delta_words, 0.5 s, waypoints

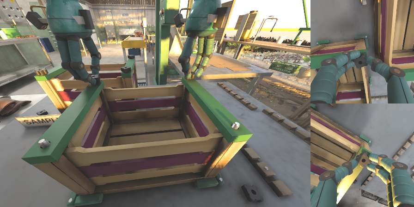R 104 102 290, -1 100 0, 76 1 65, 20, tips 0 -17 145, 12 22 147, -12 17 146. L -171 105 271, 0 100 0, 7 0 100, 15, tips 0 15 144, 12 -12 144, -12 -21 146. Base. Head 10 36. Camera 297, 0 59 81, 100 0 0

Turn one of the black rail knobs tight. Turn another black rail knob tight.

R left 7 down 1 away 1 tipnear 1 cw 66 close 5t500504499i500499499m500499500 L right 5 away 5 cw 64 close 1t500500501i500498502m500503500 B500500500
